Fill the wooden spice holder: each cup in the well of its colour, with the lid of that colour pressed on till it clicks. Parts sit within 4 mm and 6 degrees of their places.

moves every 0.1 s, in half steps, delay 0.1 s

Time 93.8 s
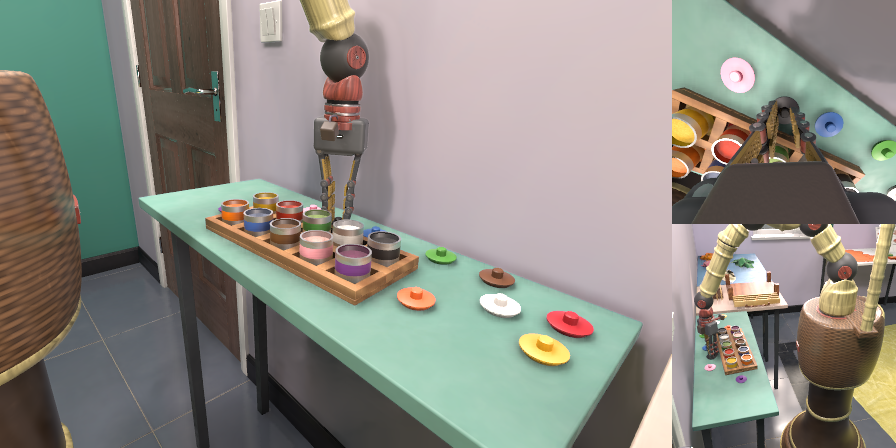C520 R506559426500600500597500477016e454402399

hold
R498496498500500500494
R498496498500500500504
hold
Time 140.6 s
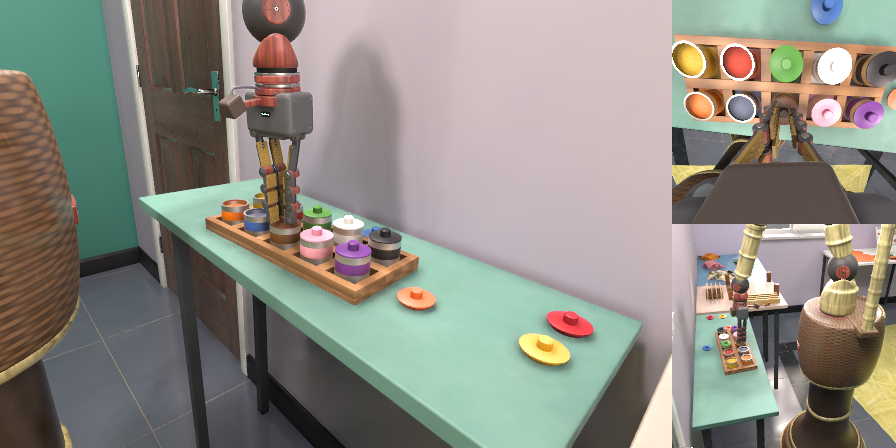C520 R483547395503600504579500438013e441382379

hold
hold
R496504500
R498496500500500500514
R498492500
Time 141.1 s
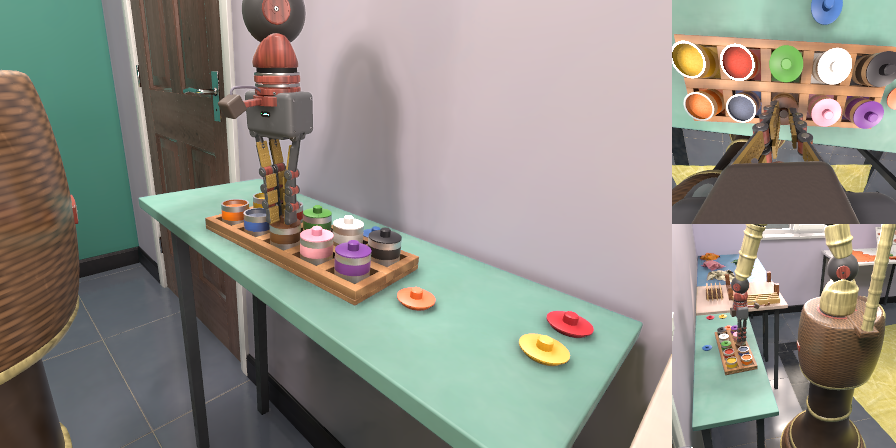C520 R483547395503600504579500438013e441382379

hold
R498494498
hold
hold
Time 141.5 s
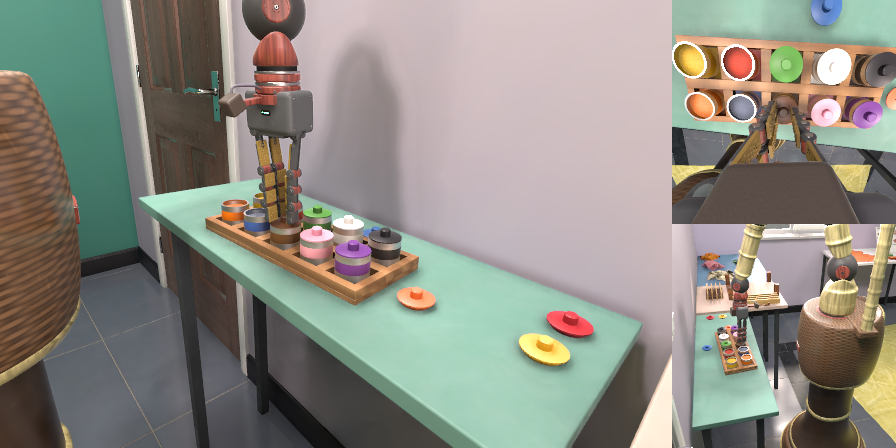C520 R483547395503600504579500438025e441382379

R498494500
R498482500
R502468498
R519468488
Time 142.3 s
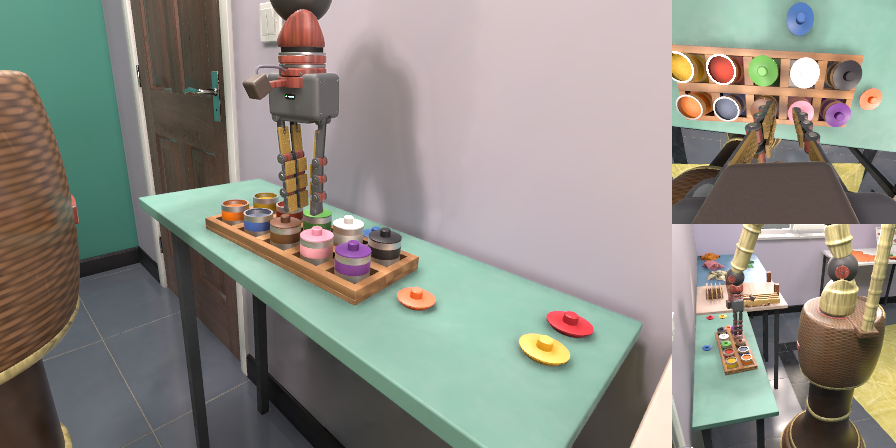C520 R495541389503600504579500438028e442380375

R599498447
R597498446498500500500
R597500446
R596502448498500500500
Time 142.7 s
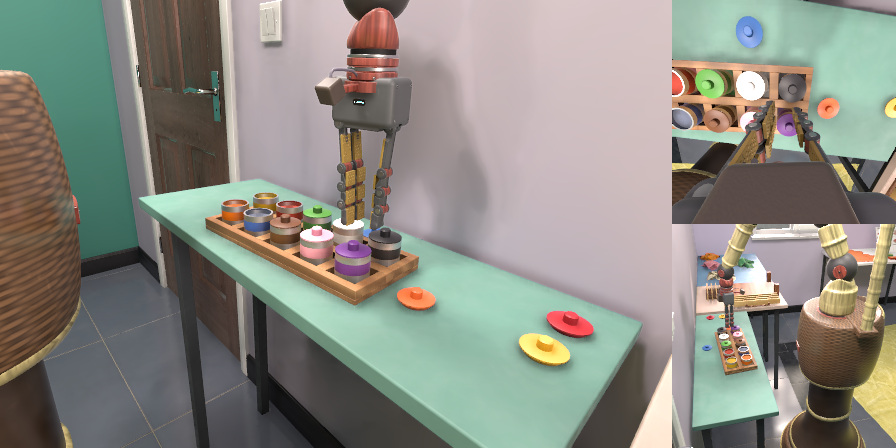C520 R516542377501600503579501438027e452386368

R596502448496500500500
R598500449
R598498449
R596500448498500500500
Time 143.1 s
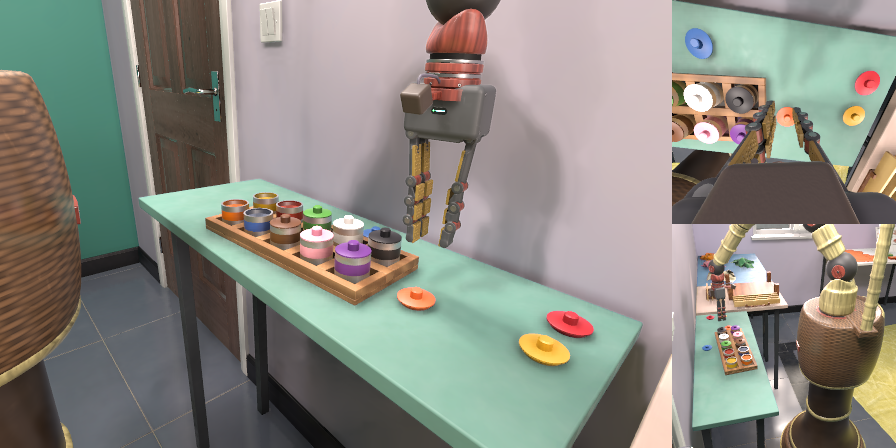C520 R538543366500600502579501438027e463396362

R596500448
R598504449
R596506450498500498500
R588518453
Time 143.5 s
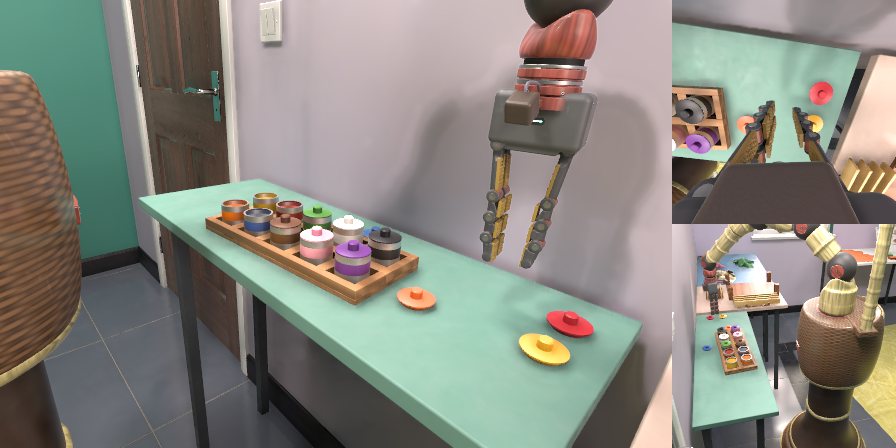C520 R559544354499600501579501438027e473410356

R577530458498500498500
R549536471
R523532489
R504516498
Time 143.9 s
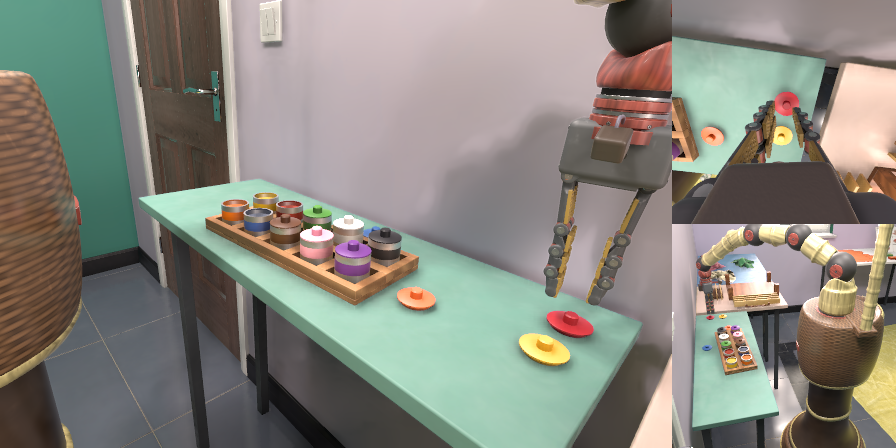C520 R574551347499600501579501438027e481429352

hold
hold
hold
hold
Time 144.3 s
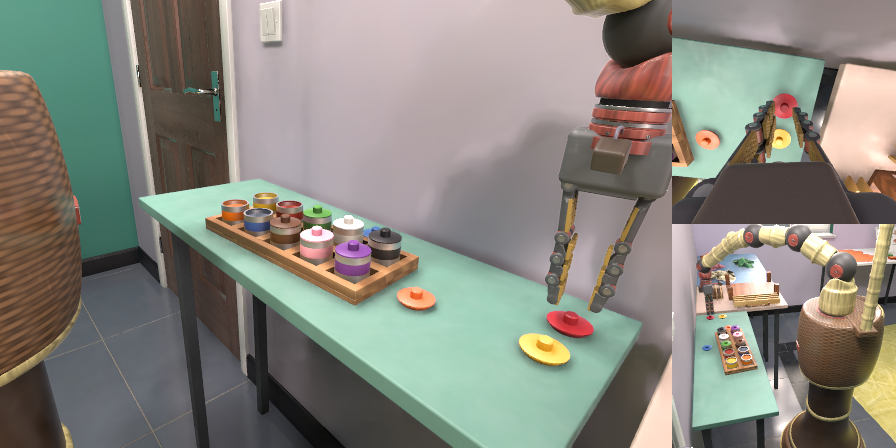C520 R574552347500600500579500438028e482431351

hold
hold
R496494504
hold
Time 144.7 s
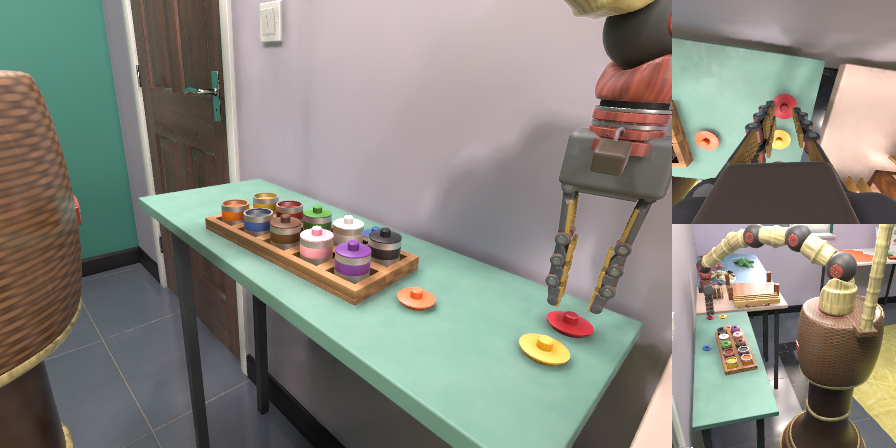C520 R574553347500600500579500438027e482431351

R496496502
hold
hold
R498510498
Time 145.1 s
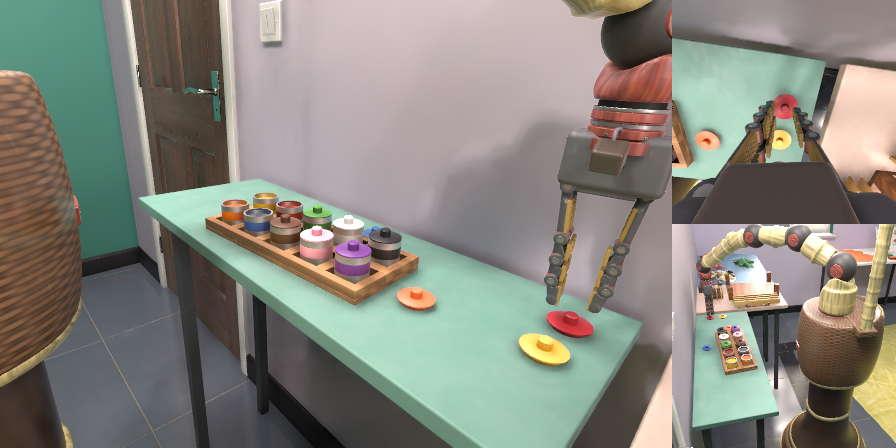C520 R574553347500600500579500438027e482431352

R498524498500500500482
R496530498
R498522500
R496508500
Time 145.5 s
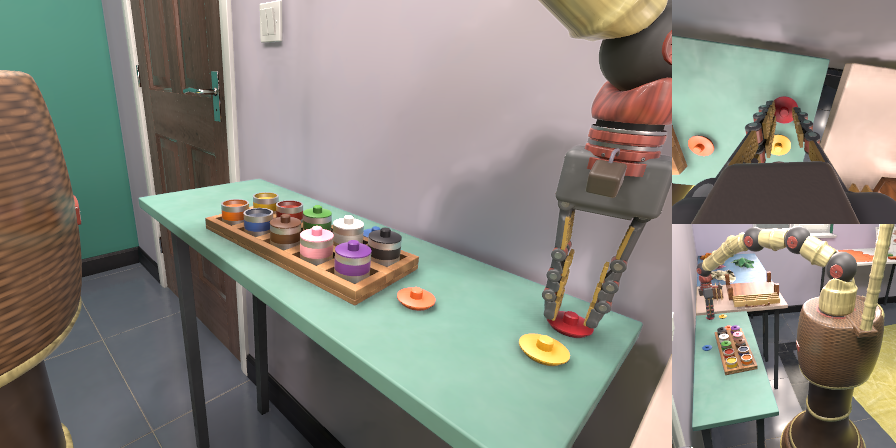C520 R574558346499600500579501438027e483436351

hold
hold
hold
hold
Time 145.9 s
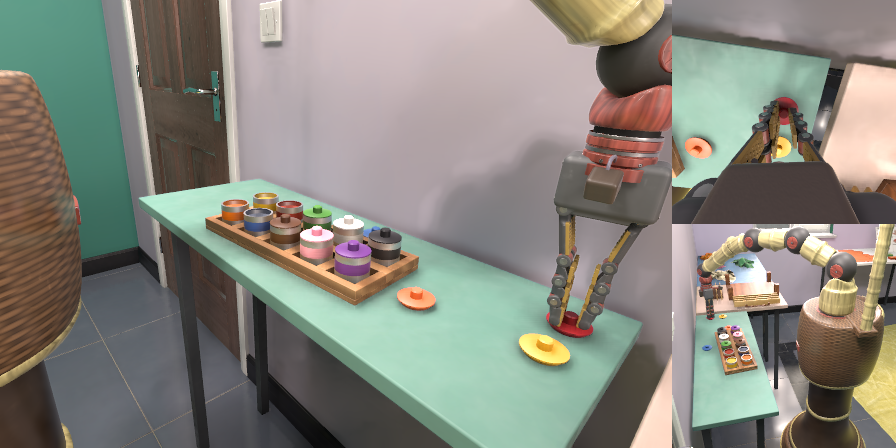C520 R574559346500600500579500438014e483436351

hold
R496482502498500500495
R494464503
R485436510
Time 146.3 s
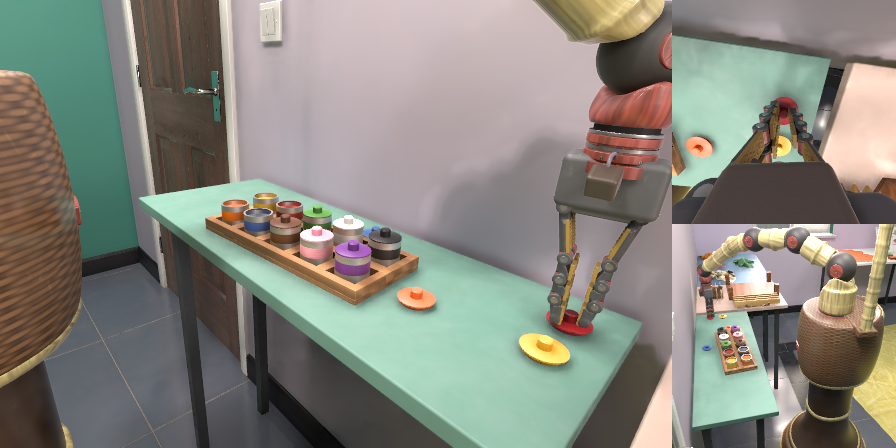C520 R574557346500600500579500438014e483436351

R471418521
R454414537
R436428549
R423448558
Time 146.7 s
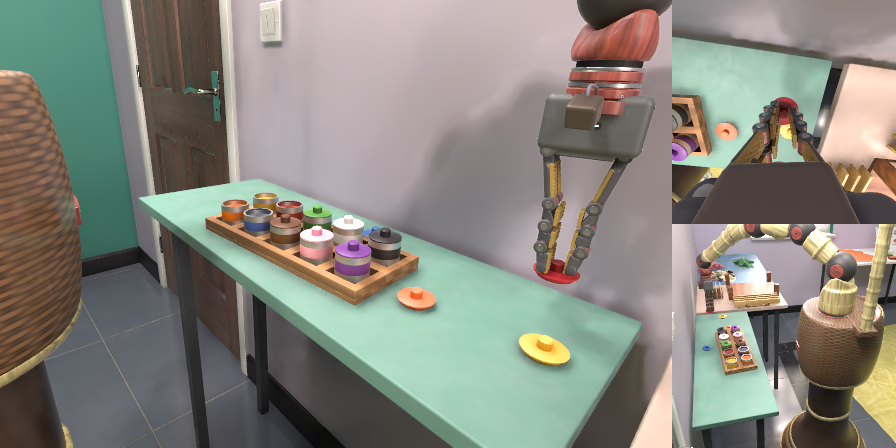C520 R567542352501600499579499438014e478419354

R418462563
R416476567
R416486567
R414492567
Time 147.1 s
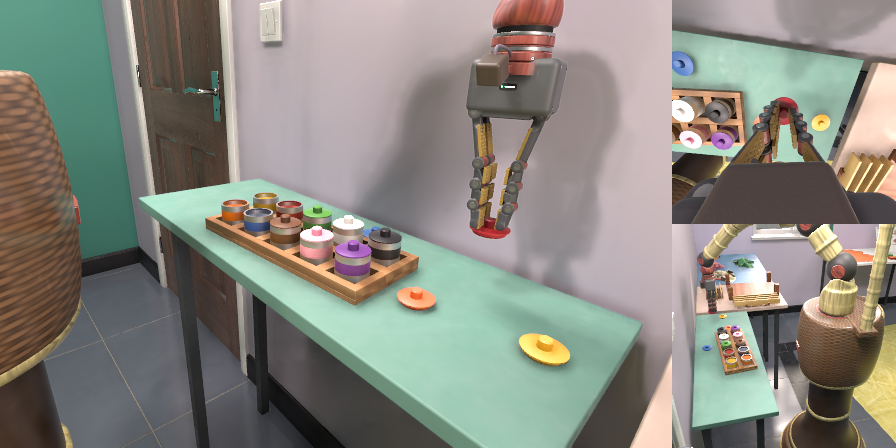C520 R550535366501600499579499438013e468402361

R412494567
R412496567
R412498567
R414496567
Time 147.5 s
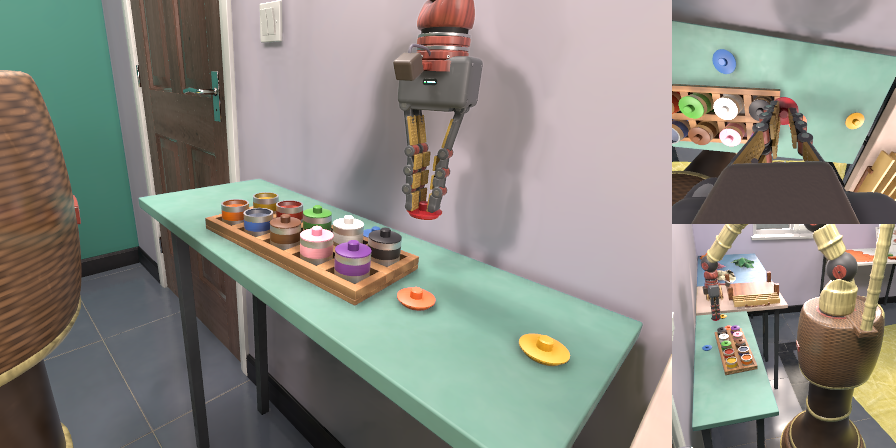C520 R532535380500600499579499438013e459392369

R414496567
R414496567
R414498567
R414496567
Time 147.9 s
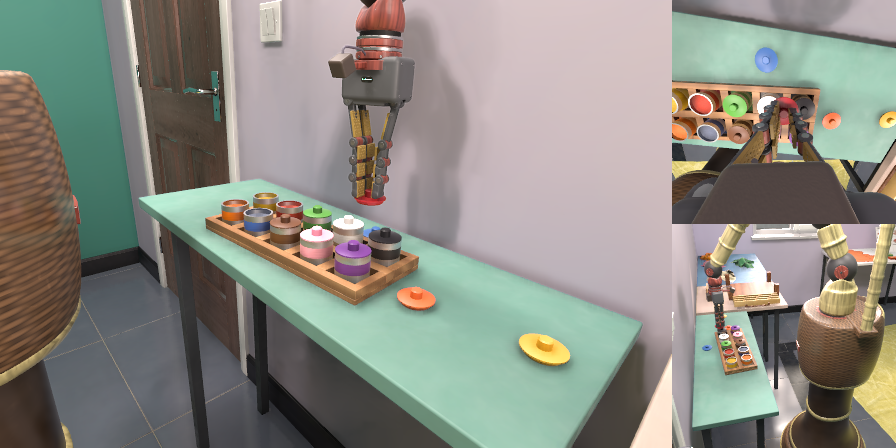C520 R514535395500600499579499438013e451385377

R414496567
R414496567502500500500
R416500565
R420502564
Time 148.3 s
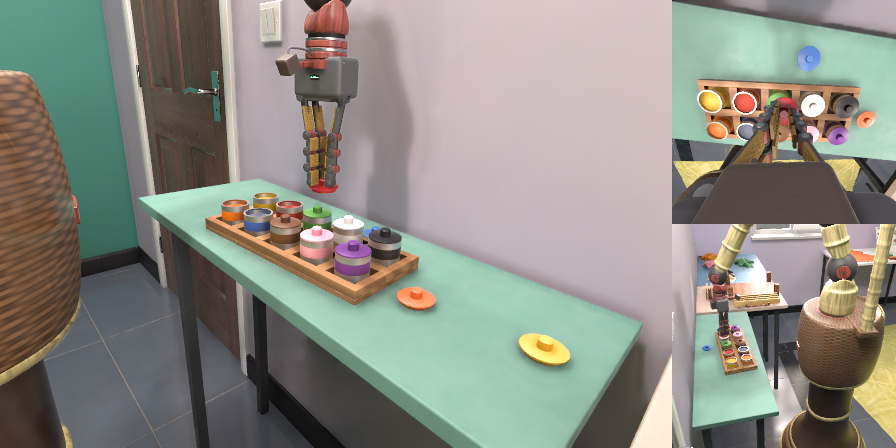C520 R496535409501600499579499438013e441380385

R427508556
R447512540
R469514523
R487508509
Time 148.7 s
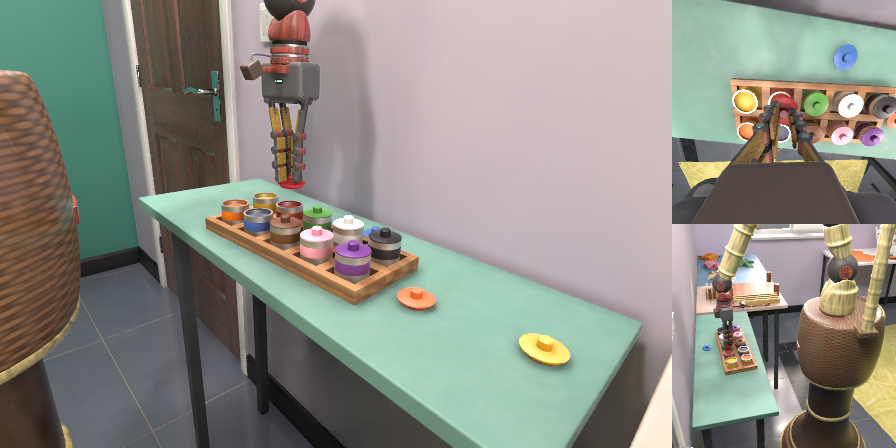C520 R483538420501600499579499438013e435379392

R496502500
hold
hold
hold
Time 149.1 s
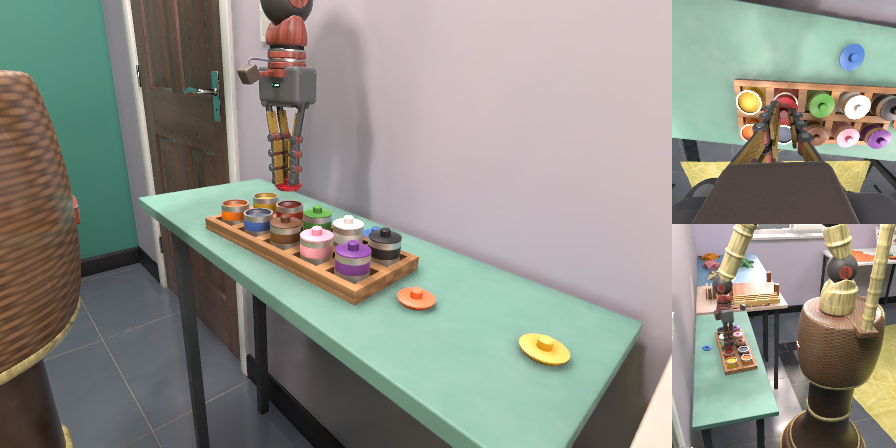C520 R482539421500600500579500438013e435380393

hold
hold
R500496496
hold
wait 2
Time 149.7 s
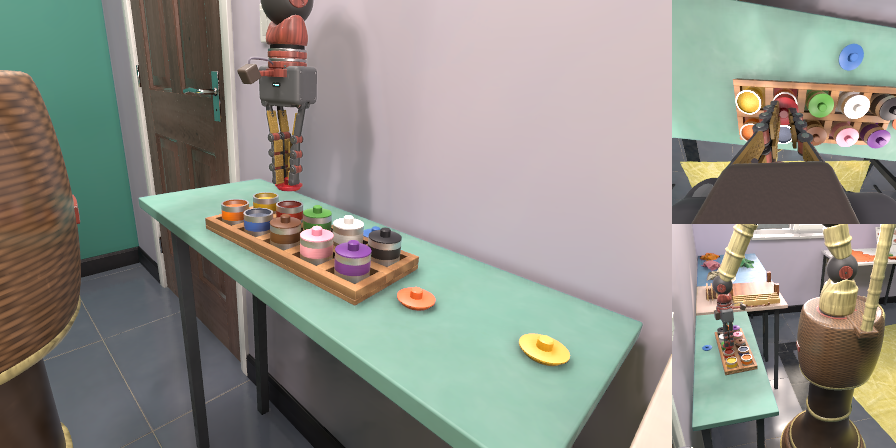C520 R482539421500600500579500438013e435380393

R500512498
R502526496
R500534496
R502530498
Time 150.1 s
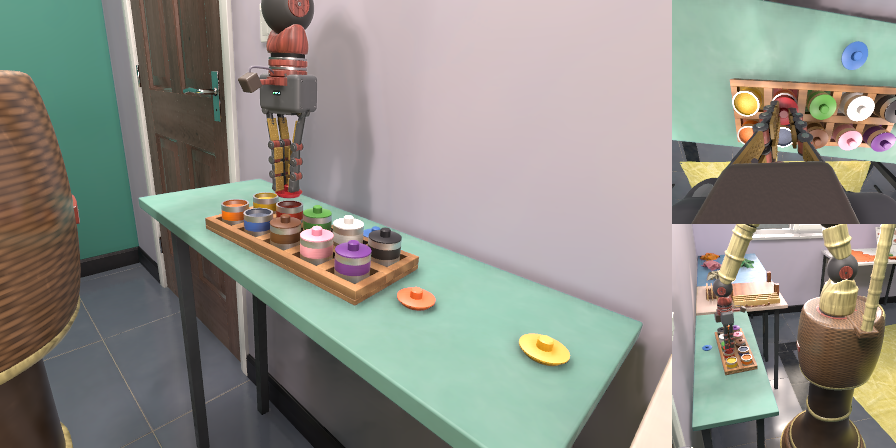C520 R483543421500600500579500438013e437382394

R498524498
R496518498
R494514497
R494516495
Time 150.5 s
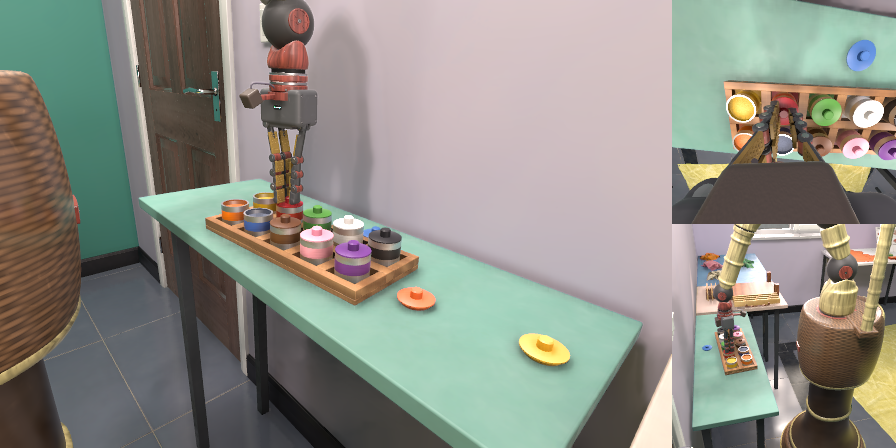C520 R483548421500600500579500438013e439386395

R494516495
hold
hold
R496506498
R498496498500500502514
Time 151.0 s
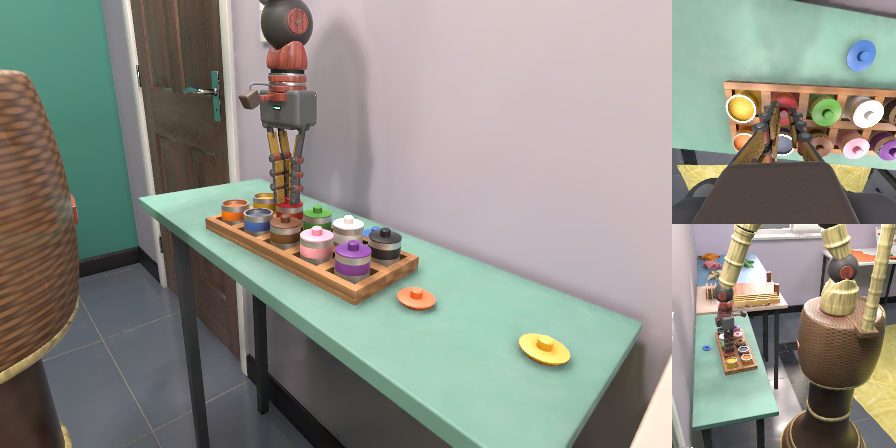C520 R483548421501600500579500438013e440386395

R498494498
hold
hold
hold
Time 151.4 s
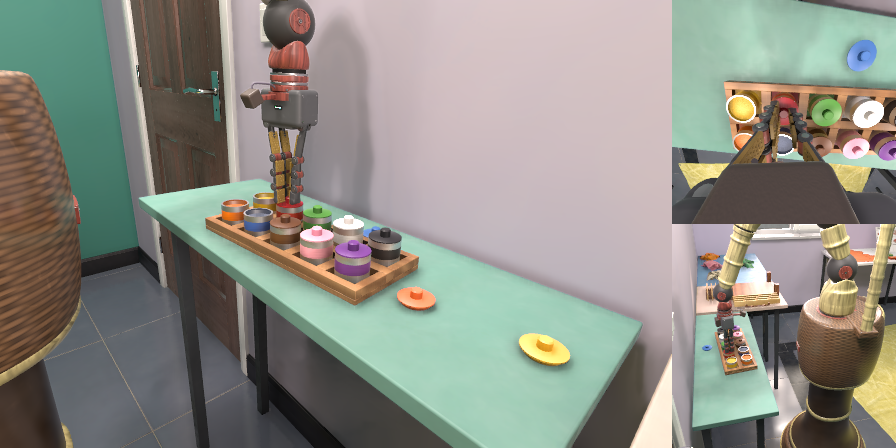C520 R483547421500600500579500438013e439386395

hold
hold
hold
R500494500
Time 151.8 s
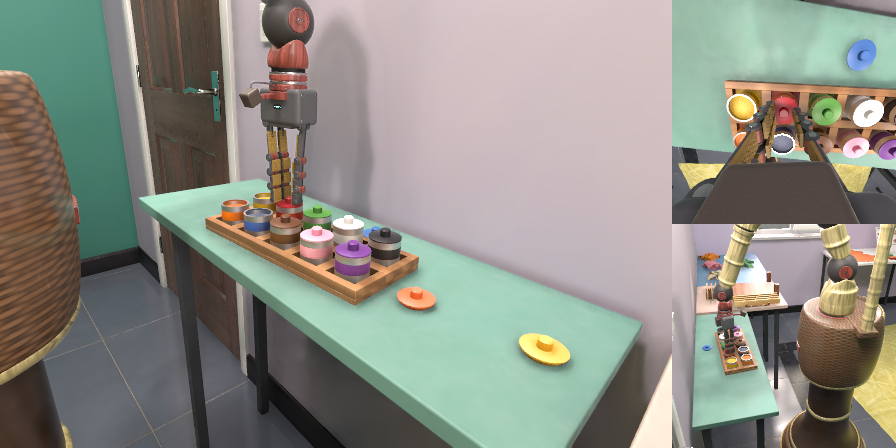C520 R483547421500600500579500438028e439386395

R500482498
R502470498
R523474494
R547486491
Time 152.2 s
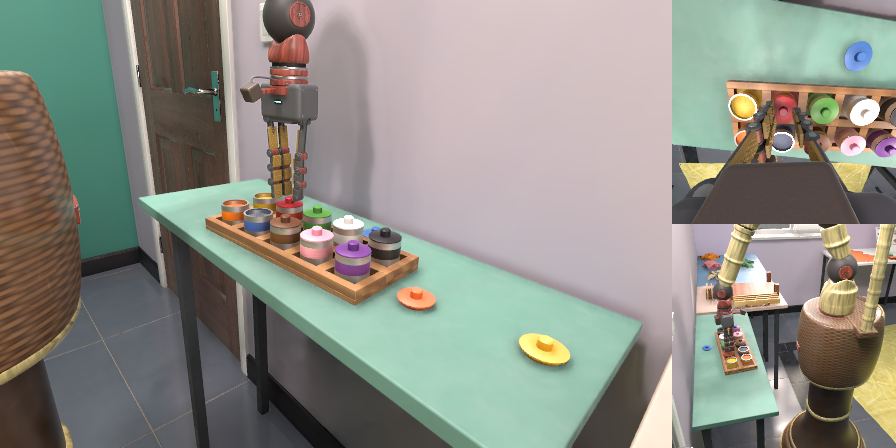C520 R483544421500600500579500438028e438384394

R576498488
R596504485
R606508484
R605510482
